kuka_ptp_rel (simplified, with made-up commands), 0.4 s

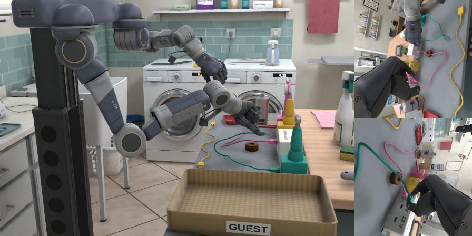R joints -18 29 -12 80 30 -57 -87, 567 103 87, 72 10 -69, -14 99 0, 6, tips 15 32 124, 16 60 125, 7 45 63, -10 43 55, -22 42 51. L joints 89 81 -88 133 59 -62 1, 402 269 194, 27 32 -91, -77 64 0, 16, tips 15 -25 124, 15 -69 126, 6 -43 74, -10 -41 66, -21 -39 59. Torso joints 636. Base. Camera 642 -1280 517, -24 93 -27, 97 24 -2

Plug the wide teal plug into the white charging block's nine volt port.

R: PTP_REL {A1 -0.25, A2 -0.84, A3 0.28, A4 -6.41, A5 1.39, A6 8.27, A7 -2.34}
R: GRIP(0.0)
L: GRIP(15.2)
